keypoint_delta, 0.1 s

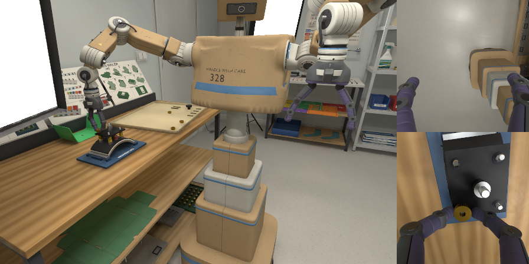R -443 359 929, 0 100 -1, 82 0 -58, 23, tips 0 -20 146, 0 19 146. L 309 201 558, 0 100 0, -90 0 44, 126, tips 0 75 146, 0 -74 147. Base. Camera 485, -1 38 93, 100 2 0

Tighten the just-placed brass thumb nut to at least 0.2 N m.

R500501500524500499476500502t500513495i500482493 L500500500
